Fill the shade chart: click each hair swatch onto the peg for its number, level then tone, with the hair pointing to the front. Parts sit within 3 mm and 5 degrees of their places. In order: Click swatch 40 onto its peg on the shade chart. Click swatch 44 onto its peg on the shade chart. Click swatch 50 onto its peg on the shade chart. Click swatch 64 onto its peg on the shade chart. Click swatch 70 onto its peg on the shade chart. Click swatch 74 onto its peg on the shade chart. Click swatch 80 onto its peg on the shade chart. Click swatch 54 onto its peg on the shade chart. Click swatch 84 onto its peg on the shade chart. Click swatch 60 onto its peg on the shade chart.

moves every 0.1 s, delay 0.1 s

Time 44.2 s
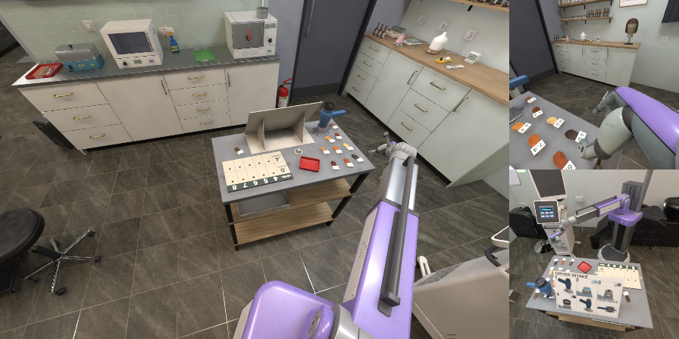C550 R654669422472579555590501544028t515515622i515580623m507536586r491531579l482533570e630627358 E520550

R500545514500499499500t501503499i501489499m500499498r500500498l501499499
R500536511t500496500i500499500m500500501r500500499l501500500
R500526507t499500500m500500501
R500517503t500502500i499500500
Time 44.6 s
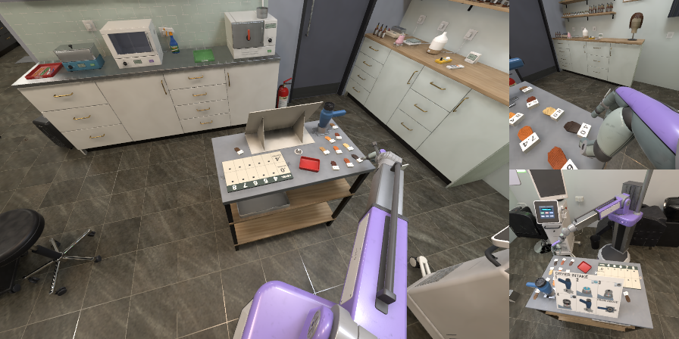C550 R655687428472579555589500545025t515515622i516574623m507536586r491531578l482532570e631644364 E520550

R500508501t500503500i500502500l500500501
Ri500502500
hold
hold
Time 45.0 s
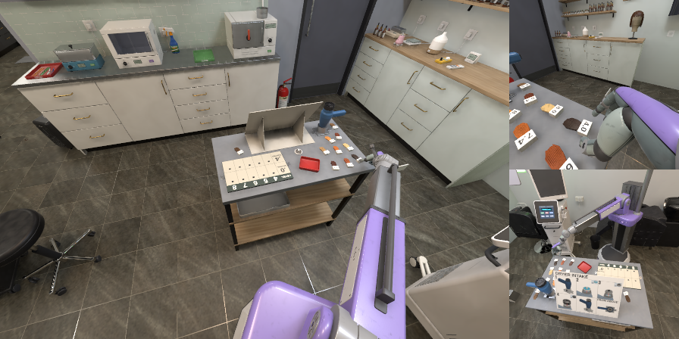C550 R655690429472579555589500545024t515518622i515577623m507536587r491531578l482532570e632648365 E520550

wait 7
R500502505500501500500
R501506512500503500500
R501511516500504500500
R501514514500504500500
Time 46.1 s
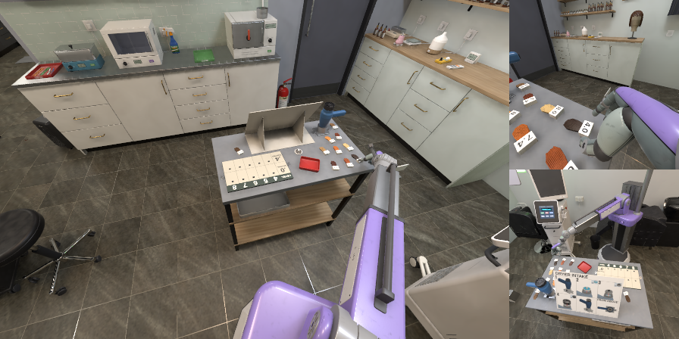C550 R655691431473579555590500544024t515518622i515577623m507536587r491531578l482532570e631649368 E520550

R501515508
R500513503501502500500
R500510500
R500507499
